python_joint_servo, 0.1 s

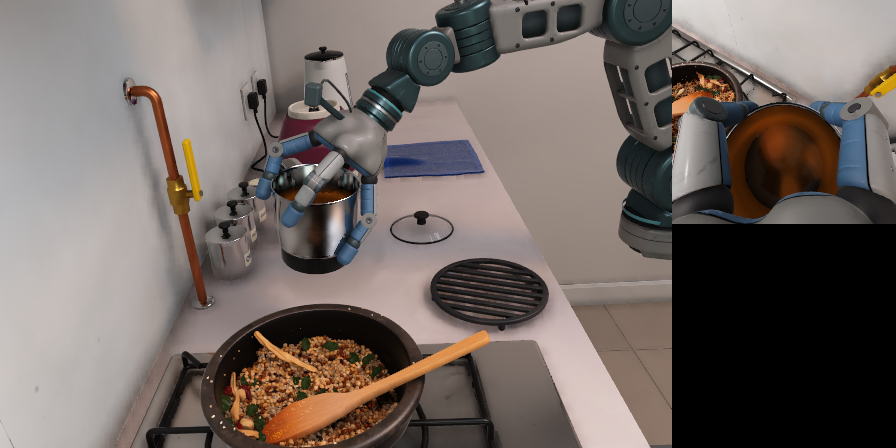R joints 20 -28 15 89 -15 29 121, 769 97 195, 66 32 -69, -2 -90 -43, 117, tips 0 -56 156, 56 0 156, 0 80 158, -81 0 158. Torso joints 542. Camera 664 766 520, 8 -89 -45, -100 -4 -8
arm.servo_j([0.348, -0.483, 0.269, 1.554, -0.262, 0.513, 2.118])
arm.gripper.move(0.117)
arm.move_thumb(0.000, -0.056, 0.156)
arm.move_index(0.056, 0.000, 0.156)
arm.move_middle(0.000, 0.080, 0.158)
arm.move_ring(-0.081, 0.000, 0.158)
torso.move(0.542)

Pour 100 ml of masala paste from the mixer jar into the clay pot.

arm.servo_j([0.298, -0.485, 0.270, 1.476, -0.223, 0.552, 2.002])
arm.gripper.move(0.102)
arm.move_thumb(0.000, -0.025, 0.149)
arm.move_index(0.010, 0.001, 0.142)
arm.move_middle(-0.002, 0.023, 0.154)
arm.move_ring(-0.025, 0.001, 0.154)
